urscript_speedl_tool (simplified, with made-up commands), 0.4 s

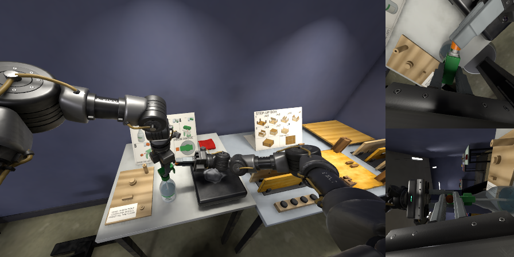R -65 467 386, -99 -11 -13, -13 98 16, 17. L -117 461 347, 0 100 0, 62 0 -78, 25. Base. Camera 1505, 0 58 81, 100 0 0

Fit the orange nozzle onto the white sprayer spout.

right: speedl(in_tool([-0.004, -0.002, 0.005, 0.00, 0.00, 0.00]), a=5)
right: rq_move(255)
left: speedl(in_tool([0.002, 0.001, 0.000, 0.00, 0.00, 0.00]), a=5)
left: rq_move(255)
set_base([0.000, 0.000, 0.000])
